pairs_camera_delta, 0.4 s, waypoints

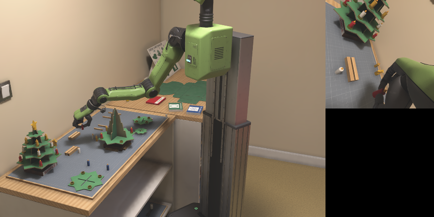R -436 103 1946, -11 78 62, -95 11 -30, 1, tips 18 34 106, 19 57 108, 6 44 64, -10 42 57. Base. Camera 949, -1 -92 -38

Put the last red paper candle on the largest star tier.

position x=+56 y=-10 z=-79 rotation rx=-0.1 ry=-13.3 rz=-3.3 grip=-1 thumb thumb_x=+0 thumb_y=+3 thumb_z=-1 index index_x=+1 index_y=-4 index_z=-2 middle middle_x=+0 middle_y=+0 middle_z=+0 ring ring_x=+0 ring_y=-1 ring_z=+1 | base forward=+0 left=+0 turn_left=+0.0
